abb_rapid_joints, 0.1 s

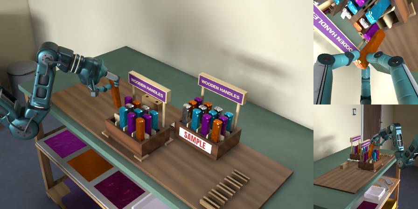R joints 2 27 135 -5 -96 -132, 565 33 246, 59 39 -71, -72 66 -23, 21, tips 0 -22 151, 9 5 150, -20 12 151. Torso joints 607. Base. Camera 436 -1001 834, 23 80 -55, 96 -26 2
MoveAbsJ [2.2,27.3,135.4,-5.1,-96.1,-131.8], vmax, fine, tool0;
g_MoveTo 20.6;
Set_thumb [0.0,-22.4,150.8];
Set_index [8.8,5.1,150.0];
Set_middle [-20.1,11.6,150.5];
Set_torso [607.2];
Set_base [0.0,0.0,0.0];

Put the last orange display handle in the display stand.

MoveAbsJ [-0.2,24.6,133.6,-6.5,-88.2,-137.9], vmax, fine, tool0;
g_MoveTo 5.6;
Set_thumb [-1.0,-6.4,142.9];
Set_index [7.8,2.1,148.8];
Set_middle [-4.1,-7.4,138.6];
Set_base [0.1,0.0,0.0];
